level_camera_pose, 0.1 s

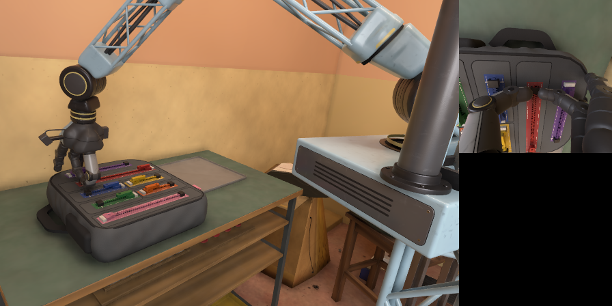R -374 368 787, -10 99 9, -71 -14 69, 9, tips 0 -18 158, 30 101 173, 0 15 161, -30 100 173. Base. Camera 1184, 3 30 95, 100 -9 0
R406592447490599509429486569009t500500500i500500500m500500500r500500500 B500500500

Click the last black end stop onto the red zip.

R406596447490599509429486569000t500520486i500498501m500468477r500498501
